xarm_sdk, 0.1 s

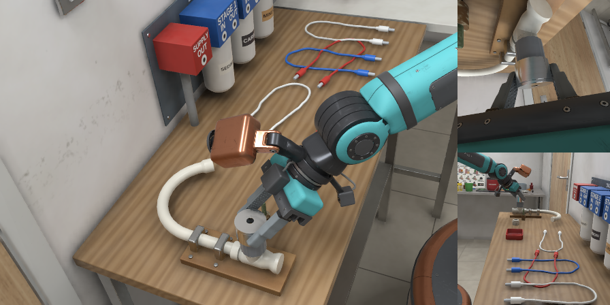R 452 480 113, 46 56 -69, -77 63 0, 50. Camera 104 885 755, 50 -55 -67, -80 -59 -11
arm.set_servo_cartesian([451.9, 480.1, 112.7, -180.0, 46.3, -129.3])
arm.set_gripper_position(386)

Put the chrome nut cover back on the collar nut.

arm.set_servo_cartesian([451.8, 479.8, 104.3, -180.0, 46.3, -129.3])
arm.set_gripper_position(311)
